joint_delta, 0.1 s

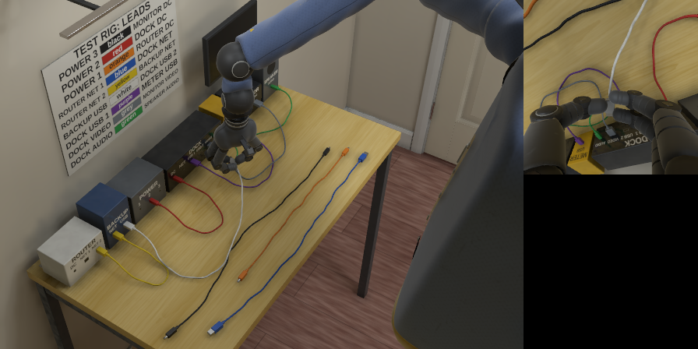R joints 80 40 -110 91 -63 -21 82, 799 -308 85, 16 -12 -98, 53 85 -2, 4, tips 0 -17 159, 15 6 161, -15 14 161. Torso joints 922. Base. Camera -12 810 1370, 39 -61 -69, -84 -55 0

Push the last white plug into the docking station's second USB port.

R501501490466539516373496t500508496i500493496m500493497 B500500500
